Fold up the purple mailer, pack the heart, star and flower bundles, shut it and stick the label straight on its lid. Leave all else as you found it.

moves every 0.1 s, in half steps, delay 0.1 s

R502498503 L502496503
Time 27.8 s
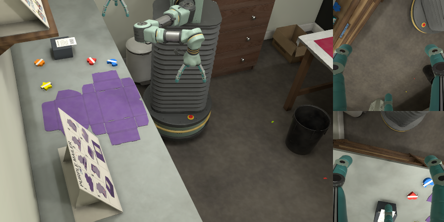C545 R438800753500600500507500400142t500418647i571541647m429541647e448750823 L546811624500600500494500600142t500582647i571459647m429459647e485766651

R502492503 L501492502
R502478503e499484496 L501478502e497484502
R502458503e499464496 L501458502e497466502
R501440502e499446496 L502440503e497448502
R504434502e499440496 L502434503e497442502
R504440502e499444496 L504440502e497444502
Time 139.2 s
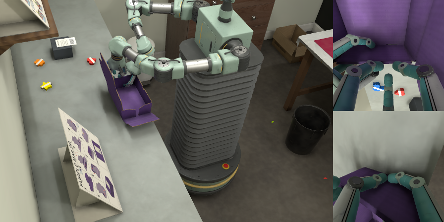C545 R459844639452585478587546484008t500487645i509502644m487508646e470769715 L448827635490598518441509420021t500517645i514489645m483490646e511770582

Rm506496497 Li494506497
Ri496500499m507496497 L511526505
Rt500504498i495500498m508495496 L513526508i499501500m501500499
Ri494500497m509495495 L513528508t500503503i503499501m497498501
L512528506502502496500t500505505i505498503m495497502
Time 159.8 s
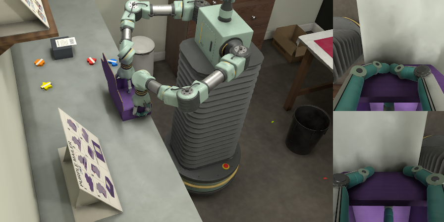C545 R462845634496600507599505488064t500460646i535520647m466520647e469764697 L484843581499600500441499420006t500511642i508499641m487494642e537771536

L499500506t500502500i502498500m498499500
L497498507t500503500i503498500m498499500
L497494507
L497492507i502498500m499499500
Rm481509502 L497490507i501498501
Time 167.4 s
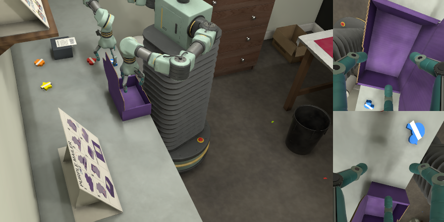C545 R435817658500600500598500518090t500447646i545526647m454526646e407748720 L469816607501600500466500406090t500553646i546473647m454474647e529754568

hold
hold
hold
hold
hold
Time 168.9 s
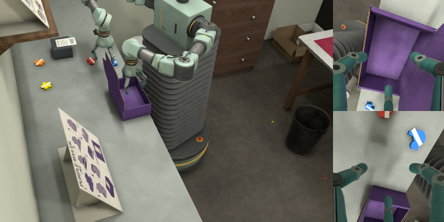C545 R431817662500600500598500518090t500447646i545526647m454526646e405748724 L473815601500600500464500407090t500553646i546473647m454474647e532753567

R412522603500506500500 L591484387500520500500
R409524603 L591484387500520500500
R408524604500506500500 L590484385500520500500
R411524599 L591484384500520500500
R435516574 L591486384500520500500
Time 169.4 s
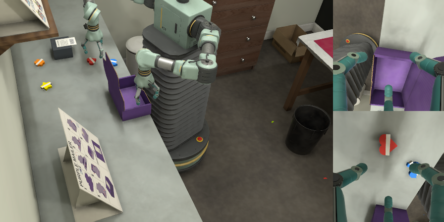C545 R414822681501600500599499515090t500447646i545526647m454526646e405752748 L490813580500600501452500412090t500553646i546473647m454474647e556751561

R463508544 L593486386499520498500
L593486386497520500500
L588486389497518500500
L564488419500514500500
R501498502 L539492452500508500500
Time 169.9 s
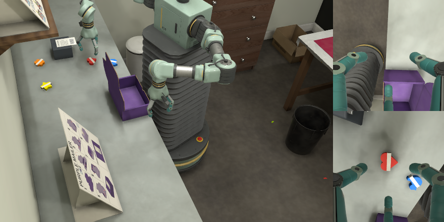C545 R408824688501600500599499514090t500447646i545526647m454526646e407754758 L506811558500600500442500419090t500553646i546473647m454474647e576750561

hold
hold
hold
hold
hold
hold
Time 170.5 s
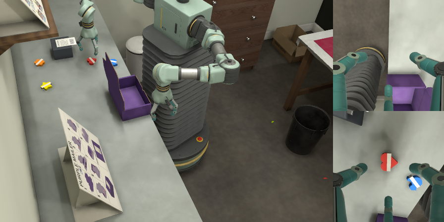C545 R408824688500600500599500514090t500447646i545526647m454526646e407754758 L509810554500600500440500420090t500553646i546473647m454474647e580750562

hold
L500498503
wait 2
R500522503t500505500i496497500m505498500
R498548504
R495570506t500505500i496498500m505498500e495530494
R495580506t500505500i495498500m504497500e495532489
R496574505t500505500i495498500m504497500
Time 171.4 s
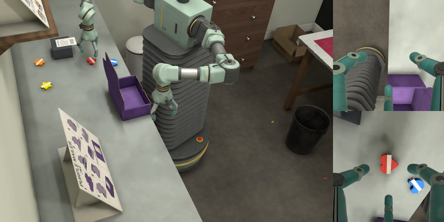C545 R407829688501600500599499514081t500451646i542524647m458525646e407757758 L509810554500600500440500420090t500553646i546473647m454474647e580750562

R498568504t500505500m504497500
R500562503t500505500i496497500m504497500
R501556502t500505500i496497500m504498500
R501540502t500505500i496497500m504498500
Rt500505500i496498500m504498500
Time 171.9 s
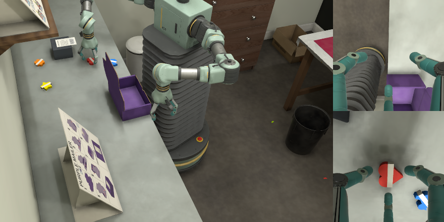C545 R406844689501600500599499514066t500460646i536520647m464521647e406763756 L509810554500600500440500420090t500553646i546473647m454474647e580750562

Rt500505500i496498500m504498500
Rt500505500i496498500m504498500
Rt500505500i496498500m504498500
Rt500504500i496498500m504497500
Rt500504500i496498500m504497500
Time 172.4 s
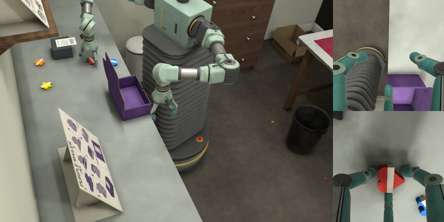C545 R406846689500600500599500514054t500466646i531518647m469518647e406764756 L509810554500600500440500420090t500553646i546473647m454474647e580750562

Rt500504500i496498500m504497500
Rt500504500i496497500m504498500
Rt500504500i496497500m504498500
Rt500504500i496497500m504498500
Rt500504500i496498500m504498500
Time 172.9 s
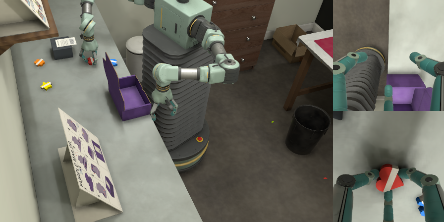C545 R406846689500600500599500514040t500473646i525514647m475514647e406764756 L509810554500600500440500420090t500553646i546473647m454474647e580750562

Rt500504500i495498500m504498500
Rt500501500i499499500m501500500
Rt500505498i493496497m507496497
R501494502t500510496i487492494m513492494
R501472502t500513494i483490491m517490492
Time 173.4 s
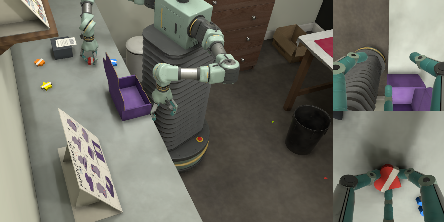C545 R406846689500600500599500514036t500475647i523513647m477513647e406764756 L509810554500600500440500420090t500553646i546473647m454474647e580750562

R501446502i484490492m515491493
R501422502t500510496i487492494m512493495
R504416502t500508497i491494496m509495496
R504434502i491493496
hold
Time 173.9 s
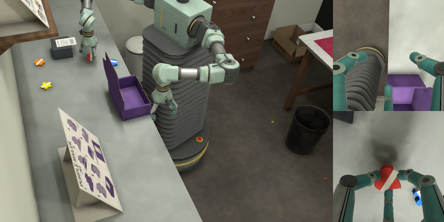C545 R406837689500600500599500514032t500476646i521513646m479512646e407760757 L509810554500600500440500420090t500553646i546473647m454474647e580750562

R501482502
hold
Rm506495498
hold
R501490502
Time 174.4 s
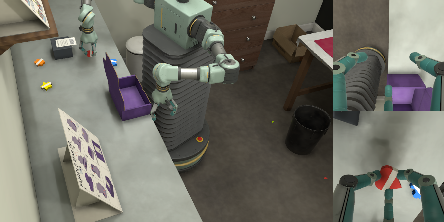C545 R406832689500600500599500514030t500477646i521512646m481511645e407758758 L509810554500600500440500420090t500553646i546473647m454474647e580750562

R503450500
R512412499
R551410488502492499500i491492496
R596436475503484498500e494462458
R633468465505478496500t500509497i491491496m506495497e487476431
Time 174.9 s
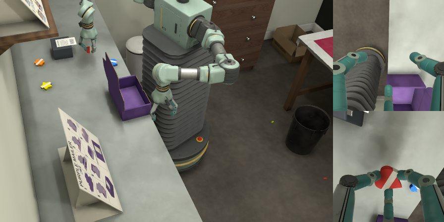C545 R408823688500600500599500514031t500476646i521512646m481511645e408754758 L509810554500600500440500420090t500553646i546473647m454474647e580750562

R651484459505476494500t500508497i492491496e486478406
R657490458505476494500e486488389
R656492453505476494500m505496498e487494373
R635494431502480496500t500510496i490491495m506495497e495496353 L501496502
R613496403499484498500t500511495i488490494m508494496
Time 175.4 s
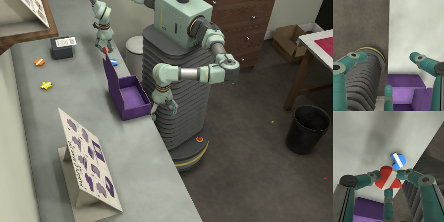C545 R434819680503600504596496529031t500476646i521511646m481511645e405750742 L509810554500600500440500420090t500553646i546473647m454474647e580750562

R591498377496488501500t500513494i487489493m509493495
R580498362492490503500t500508497i492492496m504496498
R576500356492492503500m503496498
R575500354494494505500
R573504355495496504500t500509497m503496499
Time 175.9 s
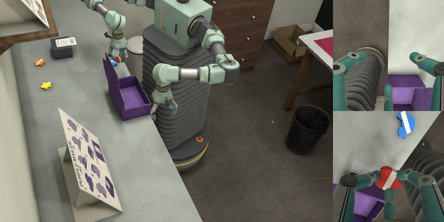C545 R452819658501600502593498537030t500476646i521511646m482511645e407749711 L509810553500600500440500420090t500553646i546473647m454474647e580750562

R570508355t500509496
R569510353t500510496i492491495m504495498
R569510353t500511495i490490494m506494497
R569510353t500512495i489489494m508493496
R565514361i488489494
